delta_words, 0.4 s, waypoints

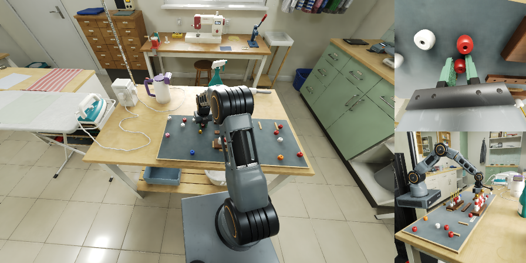R 33 641 576, 0 100 0, 97 0 25, 22. Base. Camera 672, 0 77 63, 100 0 0

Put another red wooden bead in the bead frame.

R right 20 up 77 near 16 ccw 12 close 22 B500500500
